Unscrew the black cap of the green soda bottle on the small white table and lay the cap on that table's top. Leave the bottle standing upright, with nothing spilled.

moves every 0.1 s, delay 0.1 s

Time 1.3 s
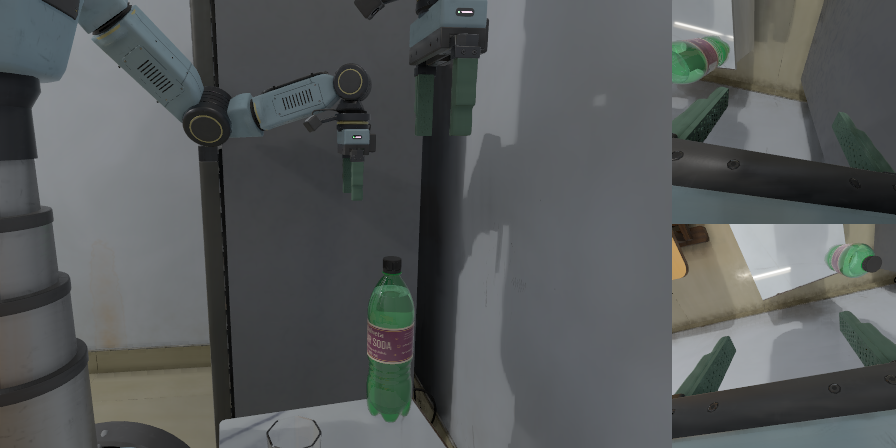C512 R531501380499600500490500599110e486456321 L511530474500600500490500599110e438490485

hold
R500502500 L500502500
R500507500e500507500 L500507500e500507500
R500514500e500515500 L500514500e500515500
R500521500e500521500 L500521500e500521500
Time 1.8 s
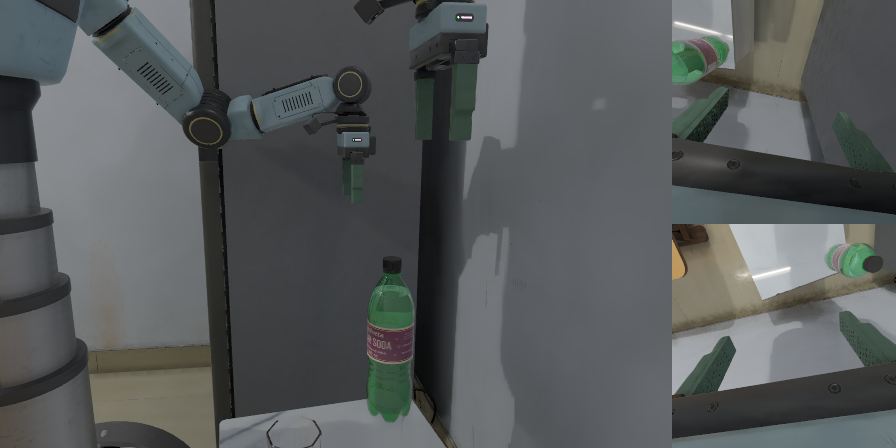C512 R531505380499600500490500599110e486459321 L511535474500600500490500599110e438493485

R500525500e500523500 L500525500e499522500
R500527500e499524500 L500527500e499522499
R500522500e500521500 L500522500e500521500
R500521500e500521500 L500521500e500521500
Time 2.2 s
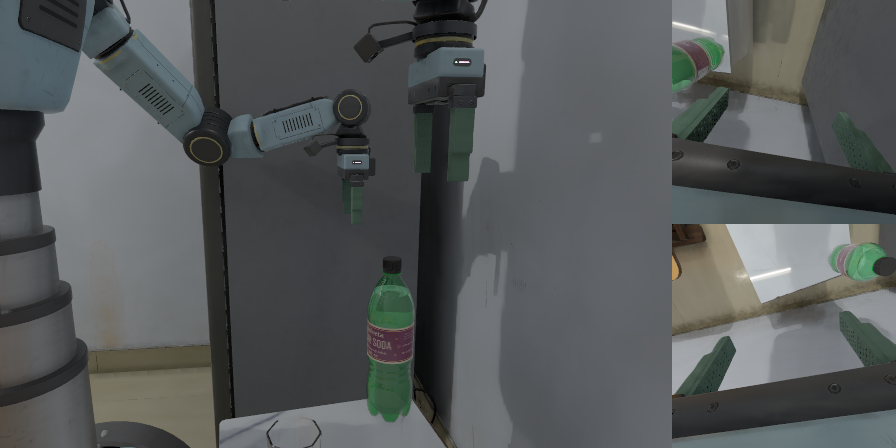C512 R531516380499600500490500599110e486469321 L511545474500600499490501599110e438503484

R500520500e500521500 L500520500e500521500
R500521500e500521500 L500521500e500521500
R500521500e500521500 L500521500e500521500
R500521500e500521500 L500521500e500521500
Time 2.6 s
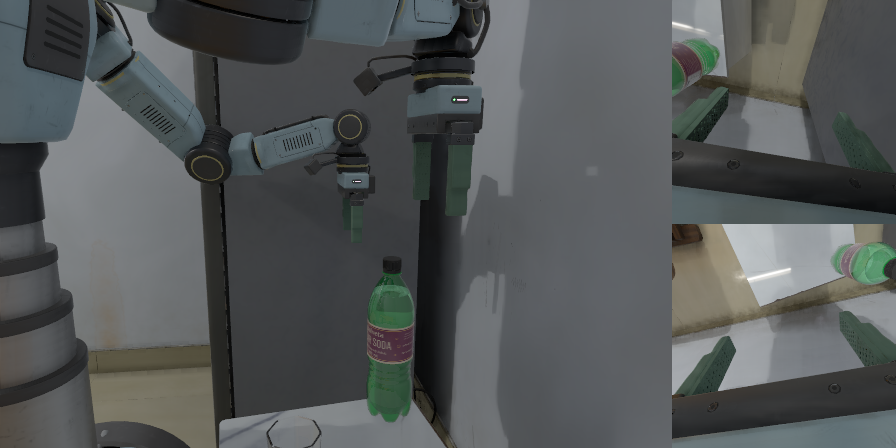C512 R531524380499600500490500599110e486478321 L511553474500600500490500599110e438512484

R500520500e500520500 L500520500e500521500
R500519500e500520500 L500520500e500521500
R500518500e500519500 L500518500e500520501
R500514500e501517500 L500514500e501519501
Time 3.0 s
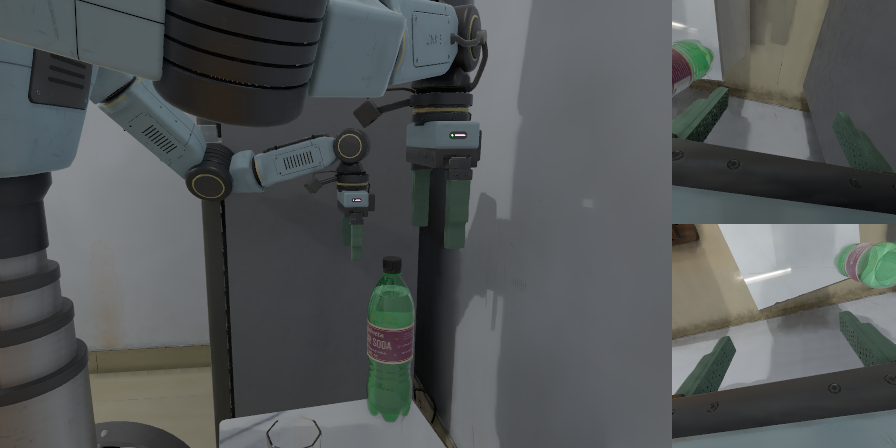C512 R531532380499600500490500599110e486487321 L511562474500600499490501599110e438521484

R500507500e501510500
R500502500
hold
hold
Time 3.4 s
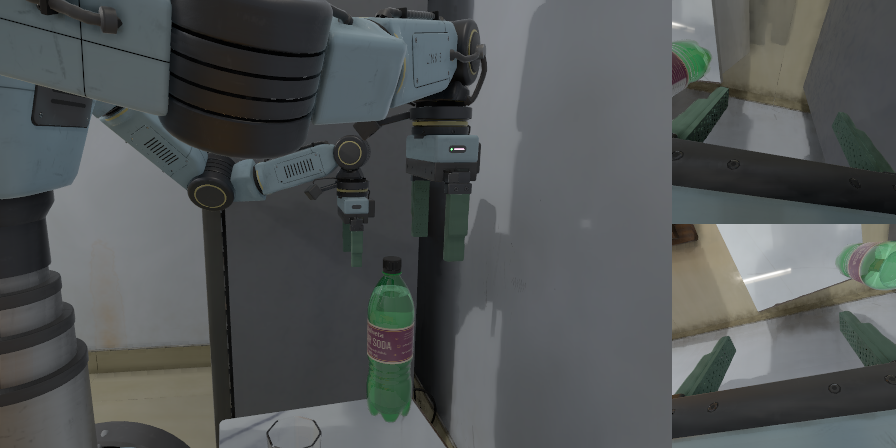C512 R531534380500600500490500599110e487489321 L511563474500600500490500599110e438524485

L500502500
L500501500500500500460
R499503502501499498500 L502498496500502501460
R498506504502498496500 L505495490501506502460
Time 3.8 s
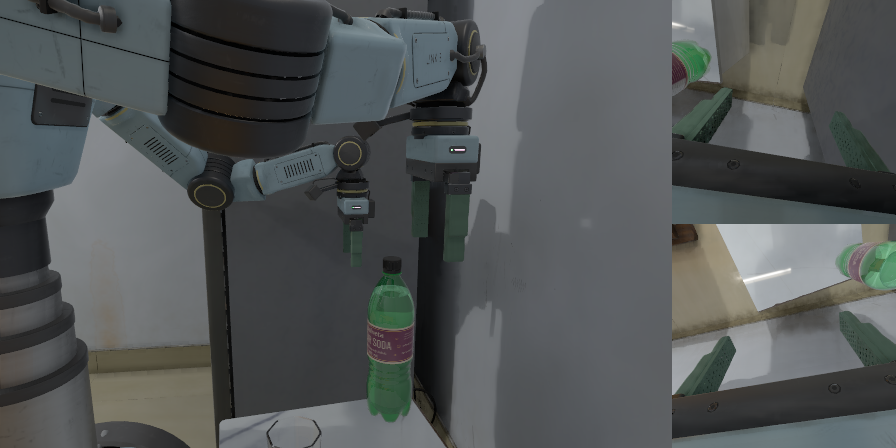C512 R531535380501600500489500599110e486489321 L511563473500600500491500600088e439523484

R495513509503496492500 L510488479501514503467
R491519515506493486500 L516480468501522505500
R486525520508490482500 L518475461501530505500e534472491
R482529523509489479500 L518473457500536504500e534462498
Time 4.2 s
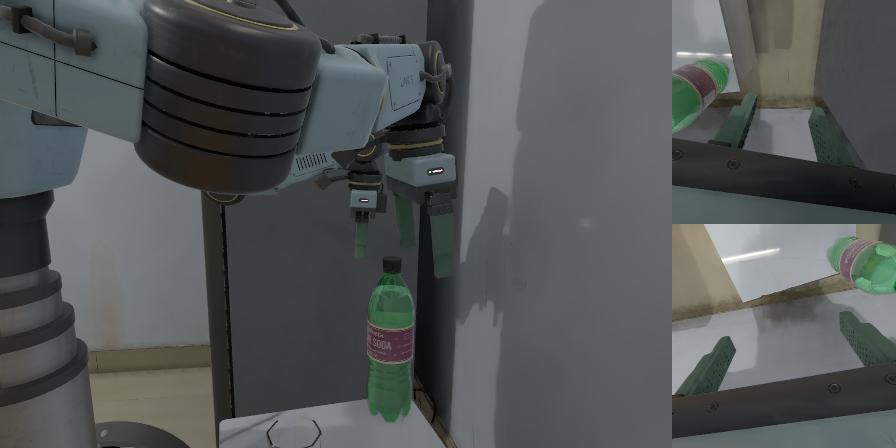C512 R527542386519598509479495598110e483497316 L517555461494600502522499598055e450516480

R481530525510489478500 L515475461498539503500e529460502
R481530525510488478500 L513478463496540501500e525463500
R481528524510488478500 L510481466496541500500e518474495
R482527525510488478500 L508484468496542499500e513484490
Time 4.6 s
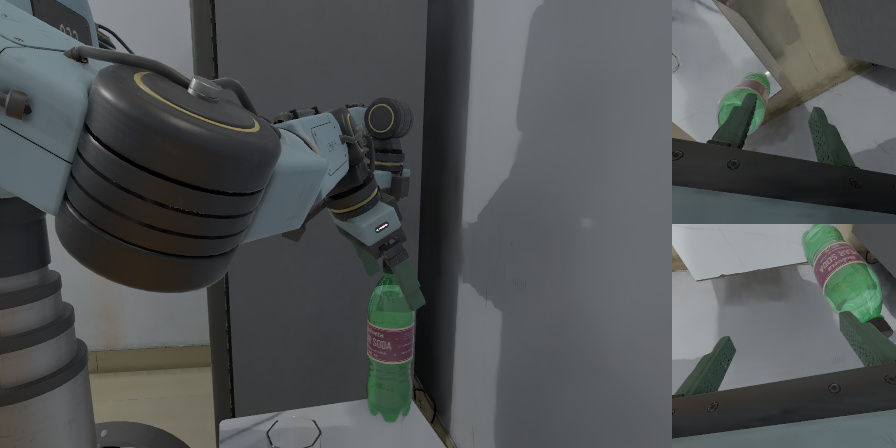C512 R519555397546584527461492592110e477508310 L522546445494600503573502569055e461502479

R484527526511488478500 L506487467496543498500
R486526525511488478500 L506489469496543497500
R489524524510489478500 L504492471497541497500
R493521523509490479500 L503495474498537498500
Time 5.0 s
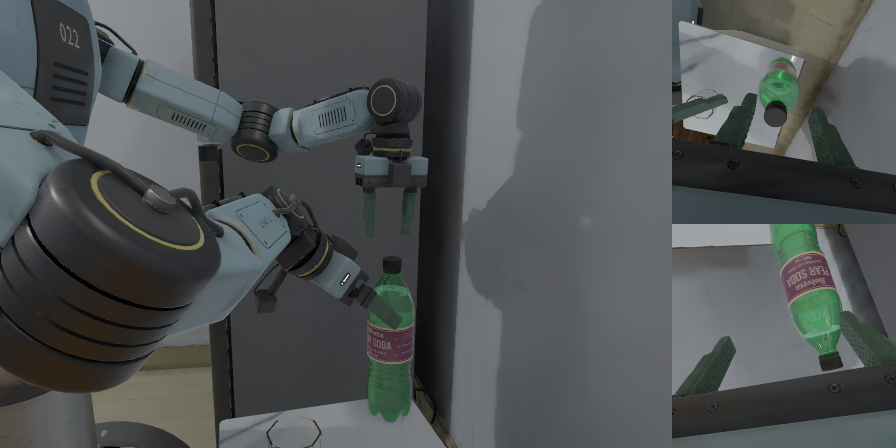C512 R513566408563561548443495582110e467521309 L524541431499600501599501513055e465498474

R497516518507492484500 L503497479499529499500
R499510511504495490500 L502498487500519499500
R501505505502497494500 L500499494500510500500
L500500498
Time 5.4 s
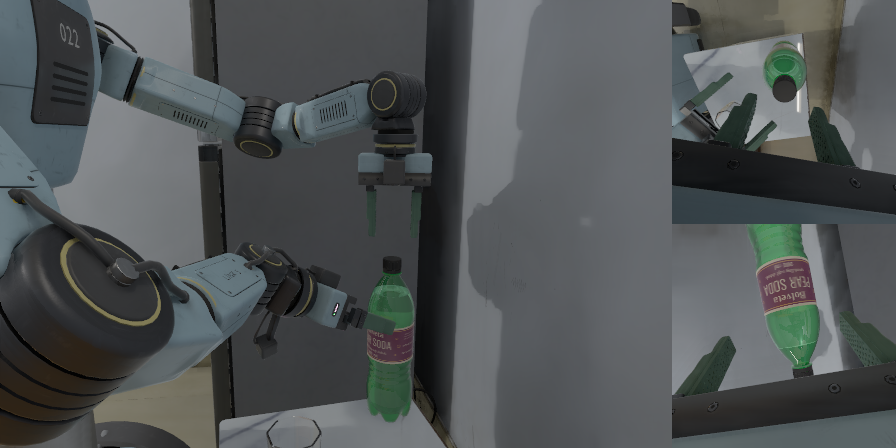C512 R512570414568546557435500576110e460528311 L525540425500600501598500481055e467496470

R501501500
hold
hold
R502501501 L500500500500507500500
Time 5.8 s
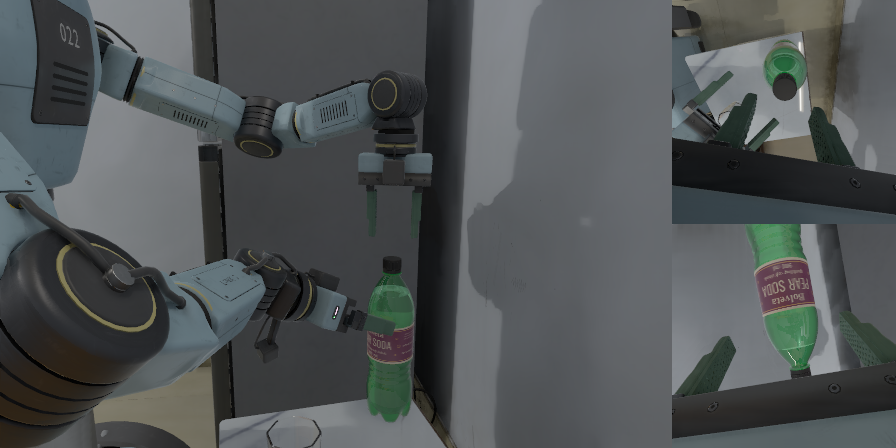C512 R512571414568545558435500576110e460528311 L525540425500600500598501481055e467496470

R503503503 L500500500500517500500
R506506508 L500500500500530500500
R509510512 L500500500499541500500
R513513515e504501521 L500500500499547500500
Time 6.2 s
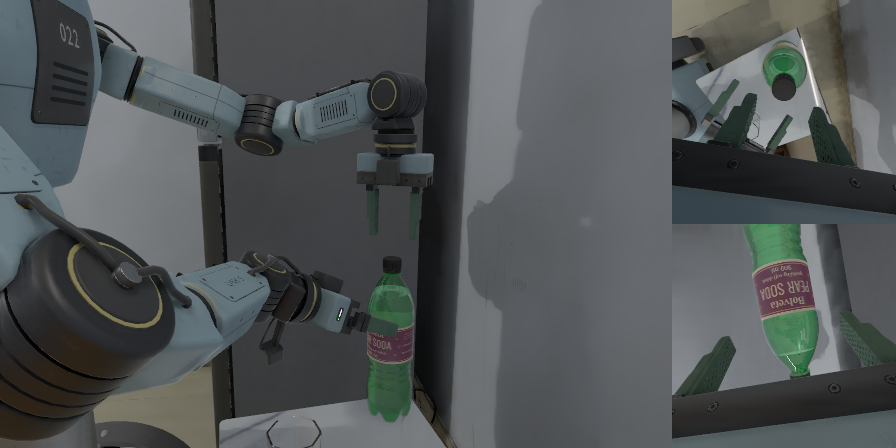C512 R514573417568545558435500576110e460529315 L525540425500600500582500443055e467495471

R516515516e504500524 L500500500500549500500
R518514517e502500526 L500499500500549500500
R518514518e501500528 L500500500500549500500
R517513516e501499527 L500500501500549500500
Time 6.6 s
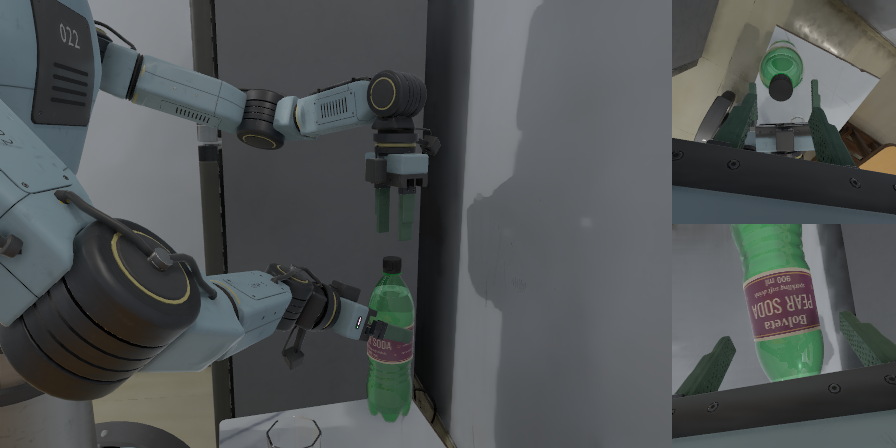C512 R522580424568545558435500576110e461529327 L525540425500600500523500403055e468492473

R515511514 L501500500500548500500
R512507510 L500500500500541500500
R508505507500500500460 L500500500500532500500
R504502503500500500460 L500500500500519500500
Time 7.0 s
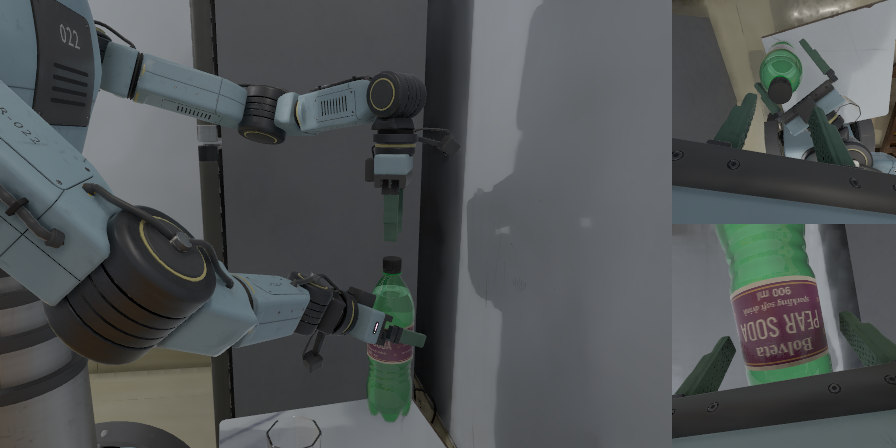C512 R527583429568545558435500576108e461528335 L525540425500600500464500407055e468490473

R501501501500500500461
hold
hold
hold
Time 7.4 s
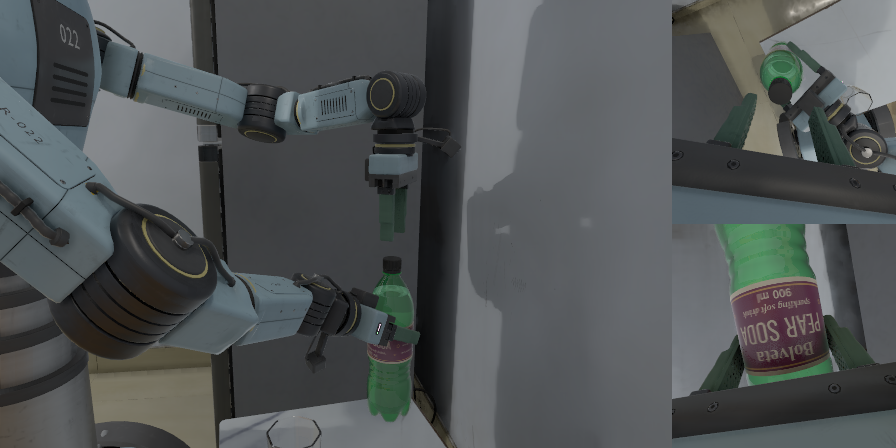C512 R528583429568545558435500576075e461528336 L525540425500600500458500409055e468490473

hold
hold
L500503501500501500492
L500508501
L500515502500502500500
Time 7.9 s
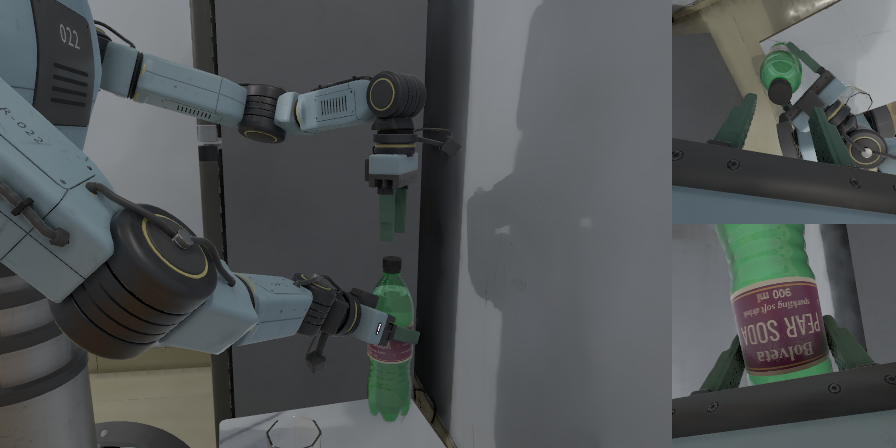C512 R528583429568545558435500576075e461528336 L525541425500600500457500410047e468490474

L500520503500504500500
L499522503500504500500
L499522502500504500500
L500517501500503500500
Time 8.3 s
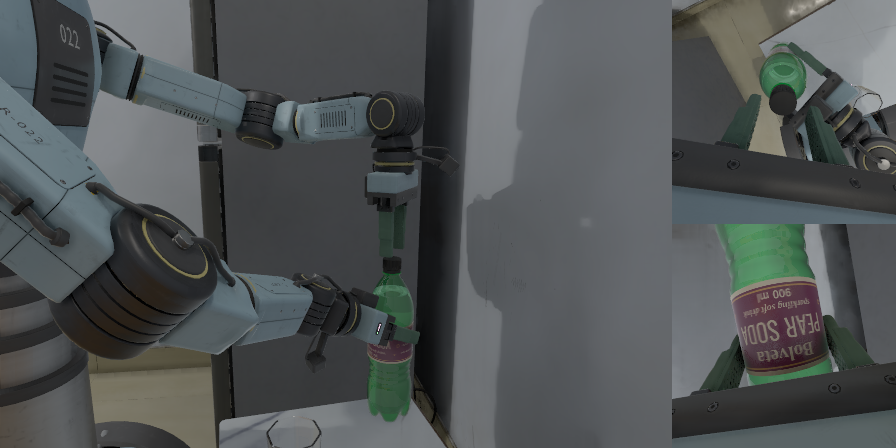C512 R528583429568545558435500576075e461528336 L525549426500600500453500412047e467494473

L500511500500502500500
hold
L500501500
L501500500500500500460
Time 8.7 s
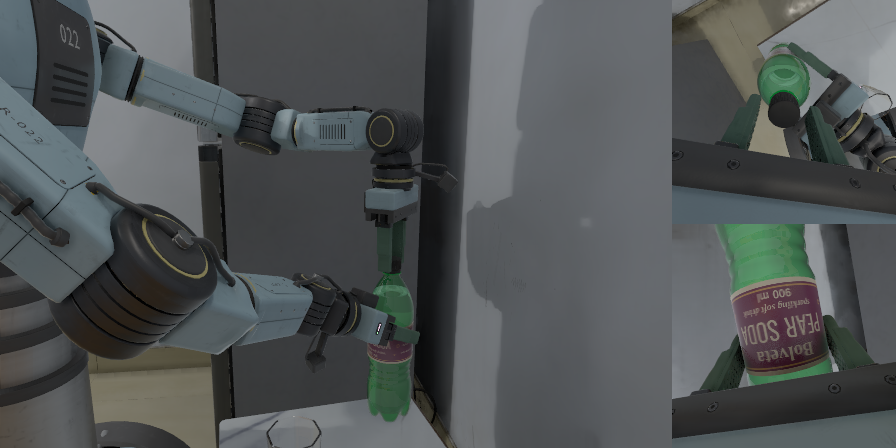C512 R528583429568545558435500576075e461528336 L525553426500600500450500413047e466495473

L500500500500500500460
L500500500500500500460
L500500500
hold
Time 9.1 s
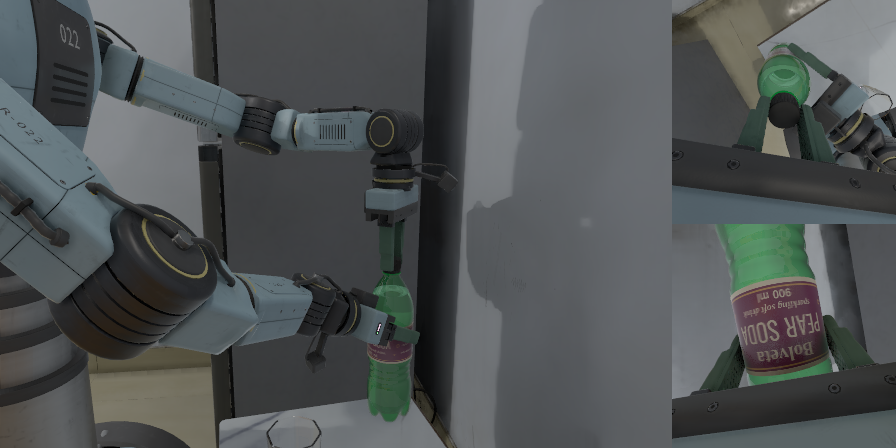C512 R528583429568545558435500576075e461528336 L525553426500600500450500413029e466495473

hold
L500500500500489500500
L500500500500476500500
L500500500500461500500
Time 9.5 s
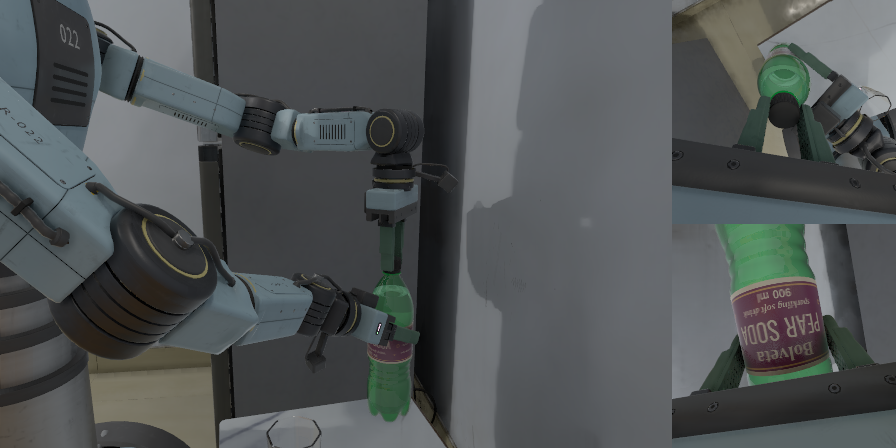C512 R527583429567545558434500576075e462528335 L525553426500600500465500406029e466496473

L500500500500450499500e499503499
L500500500500445499500
L500500500500445500500
L500500500500445500500
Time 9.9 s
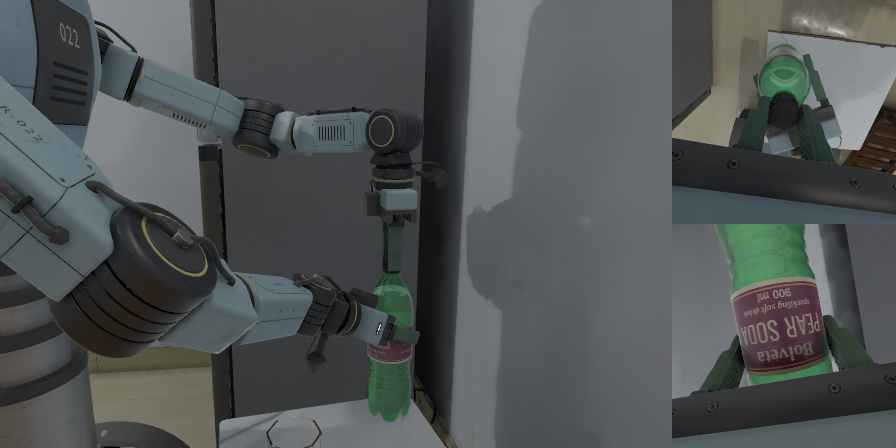C512 R527583429568545558435500576075e461528336 L525553426500600500540500408029e465498472

L500500500500445500500
L500500500500445500500
L500500500501445500500
L500500501501446500500
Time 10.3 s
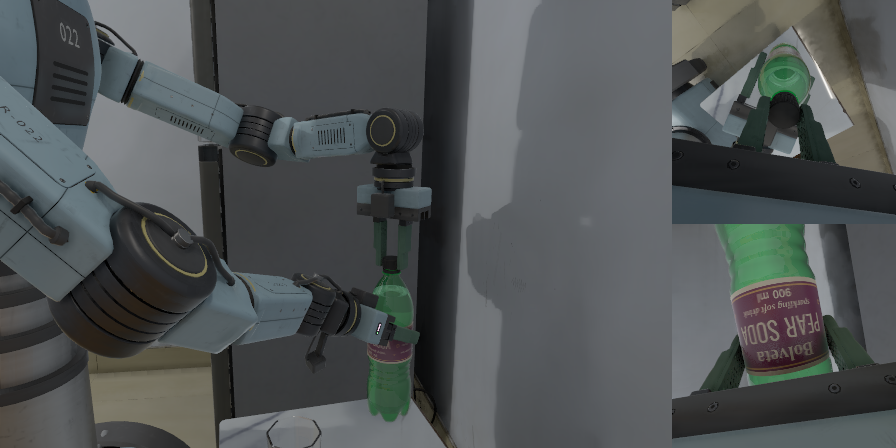C512 R527583429568545558435500576075e461528336 L525553426500600500594500466029e464502470

L500500501500445500500
L500500501500444500500
L500500500501445500500
L500500500501445500500e499506495
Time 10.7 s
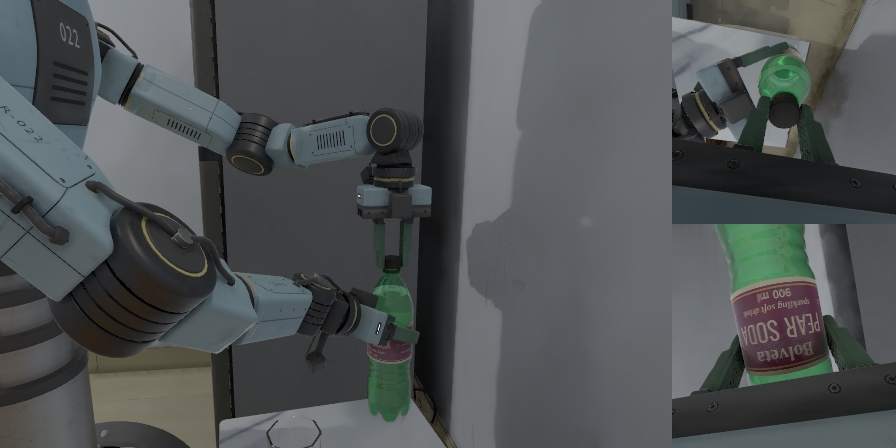C512 R527583429568545558435501576075e461528336 L525553426500600499593500536029e463506468

L500500501500445500500
L499500501500445500500
L499500500501445500500
L499500500501445500500
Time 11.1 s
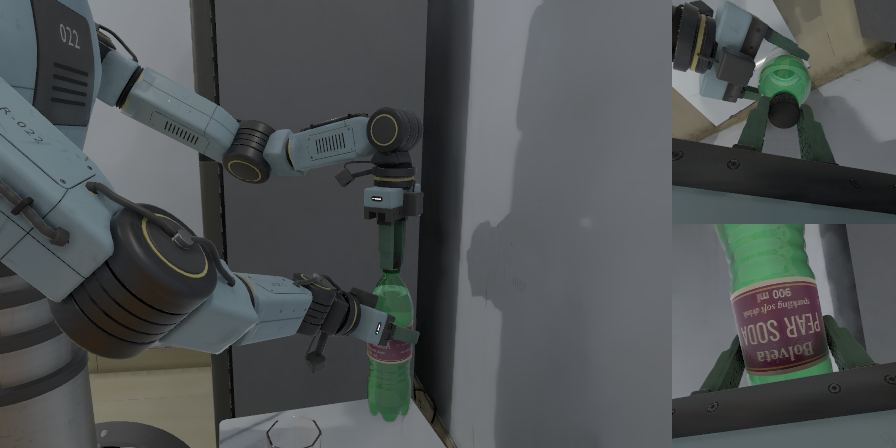C512 R527583429568545558435501576075e461528336 L525553426500600499538500592029e462509465

L500500500500445500500
L500500500500446501500
L500500500500445501500
L499500500500445500500
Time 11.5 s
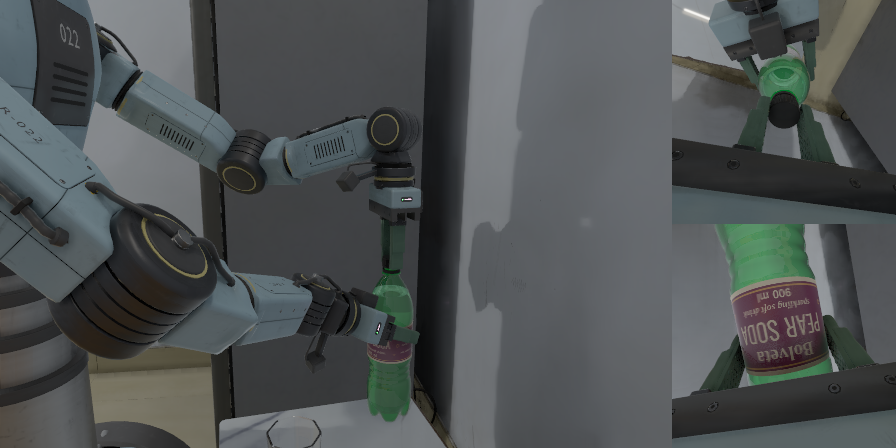C512 R527583429568545558435500576075e461528336 L525553426500600500459500591029e460514460

L499500500500445500500
L499500500500446500500e498507489
L500500500500446500500
L500500500500445500500
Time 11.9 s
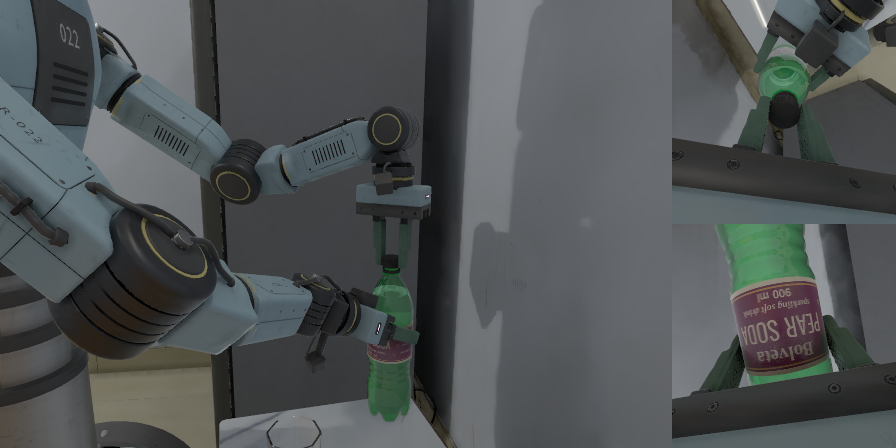C512 R527583429568545558435500576075e461528336 L525552426501600500403501524029e459517456

L500500499500447500500
L499500500500457500500
L500500500500469500515
L500500500500483500513
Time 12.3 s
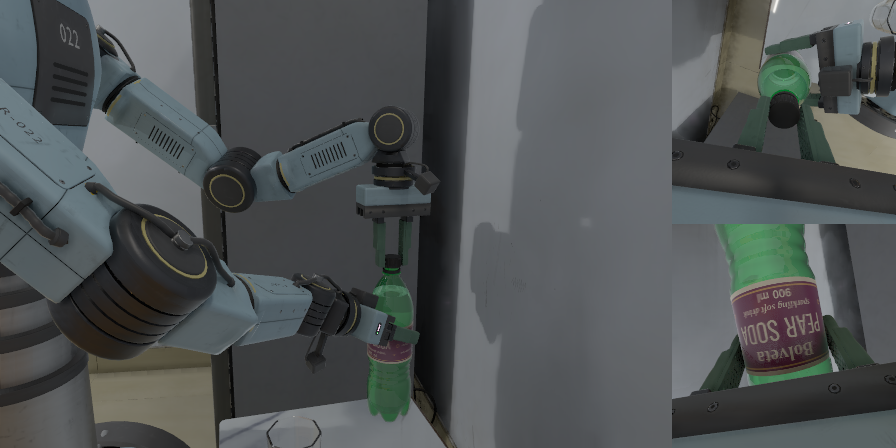C512 R527583429568545558435500576075e461528336 L525552426501600500406500465029e457520450

L500500499500494500500
L500500500
L500500500500502500500
L500500500500512500500
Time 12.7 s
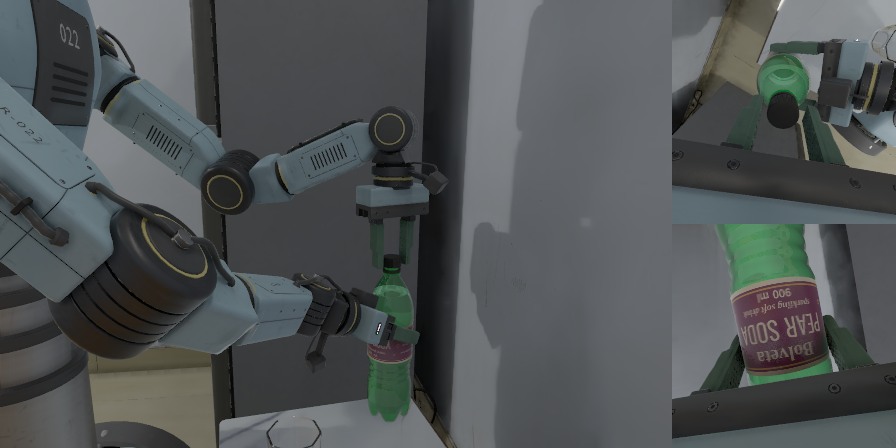C512 R527583429568545558435500576075e461528336 L525552426500600500410500456042e457520449

L500500500500524500500
L501500500500539500500e504493515
L500500500500550501500
L500500501500555501500
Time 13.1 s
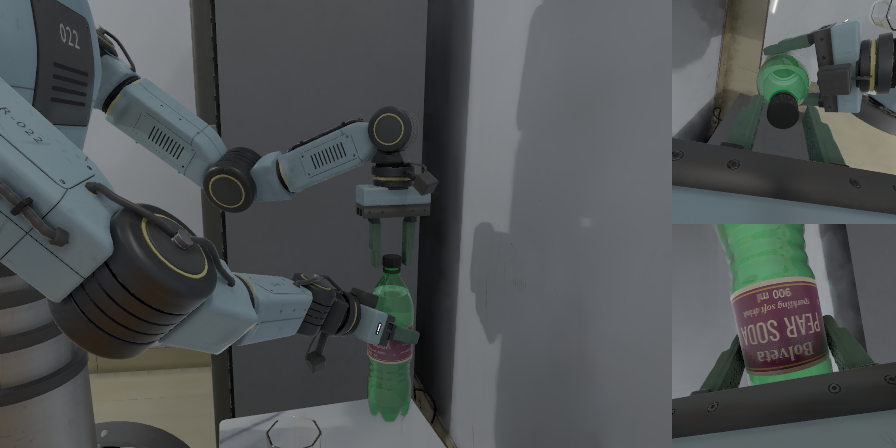C512 R527583429568545558435500576075e461528336 L525552426500600500400500498042e459518454

L500500500499556500500
L500500500499556500500
L500500500500556500500
L501500500500556500500
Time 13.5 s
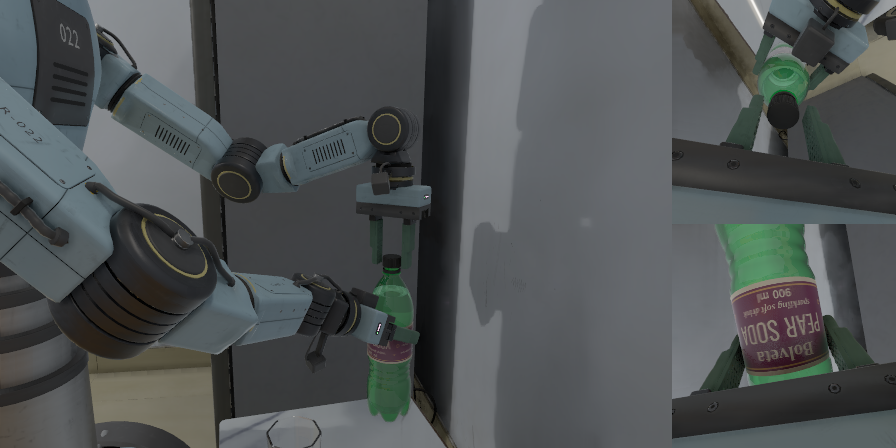C512 R527583429568545558435500576075e461528336 L525553426500600500431500572042e460514460

L501499500500556501500
L500500500500556501500
L500500500500556500500
L500500500500556500500e504488512
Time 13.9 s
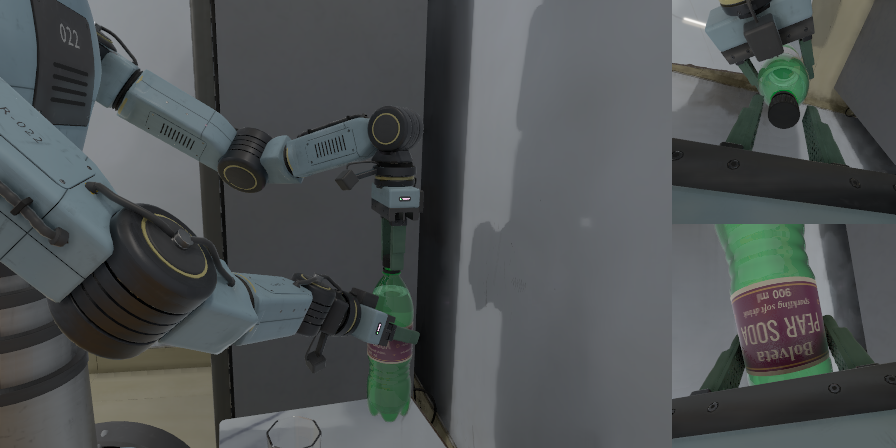C512 R527583429568545558435500576075e461528336 L525553426500600500507500600042e462510464

L500499500500556500500
L500500500500556501500
L500500500500556501500
L500500500500555500500
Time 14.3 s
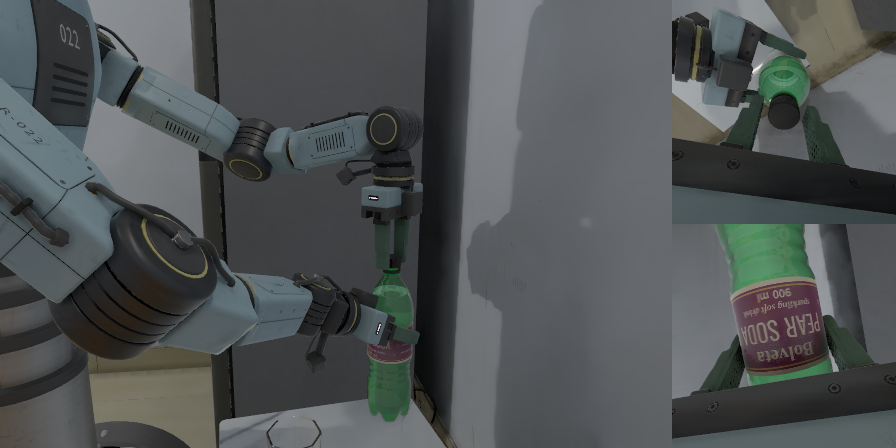C512 R527583429568545558435500576075e461528336 L525552426500600500584500554042e463505468

L500500501500555500500
L500500500500556500500
L500500500500554501500
L500499500500545501500
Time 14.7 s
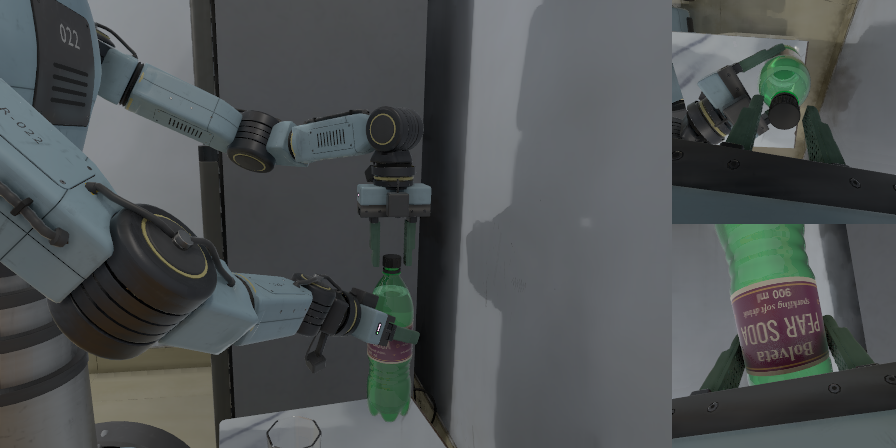C512 R527583429568545558435500576075e461528336 L525552426500600500599500485042e464502470

L500500500500532500500
L500500500499517500500
L500500500500506500500
L501500500500501500500
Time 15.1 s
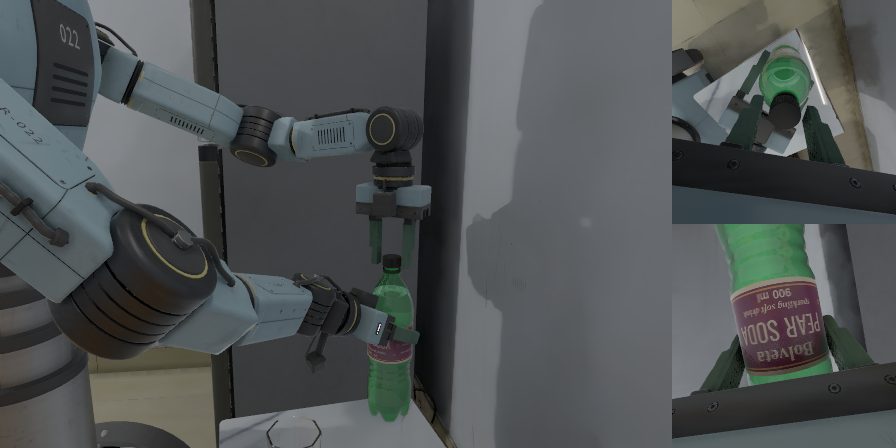C512 R527583429568545558435500576075e461528336 L525552426500600500585500448042e465501471

L500500499500500500460
L500500500500500500460
L500500500500500500460
L500500500500500500470
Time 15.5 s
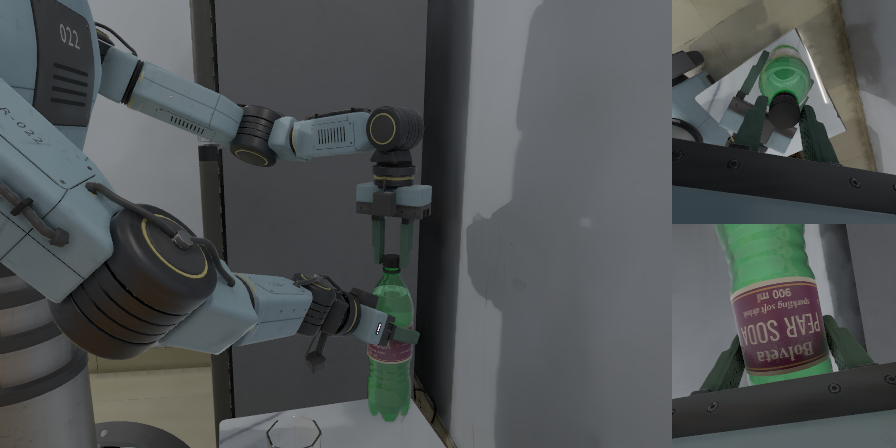C512 R527583429568545558435500576075e461528336 L525552426500600500585500447029e465500471

hold
hold
L500500500500488500500
L500500500500475500500
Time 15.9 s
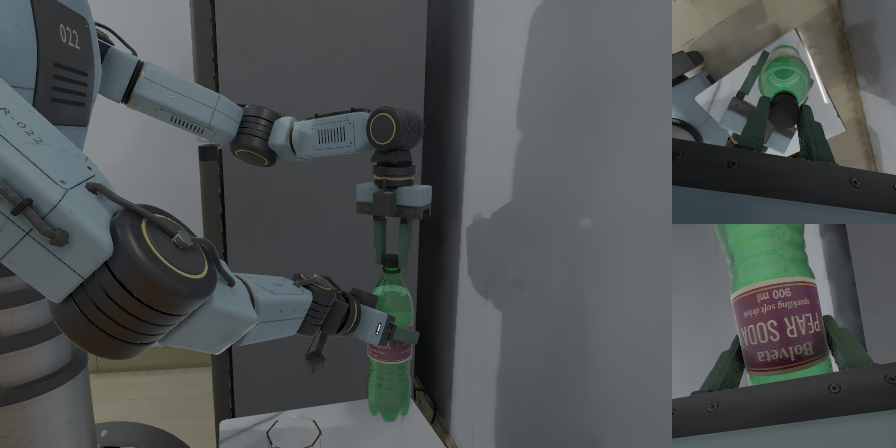C512 R527583429568545558435500576075e461528336 L525552426500600500588500453029e465501471

L500500500500461500500
L500500500500450500500
L500500500500445500500
L500500500500443500500e497507497
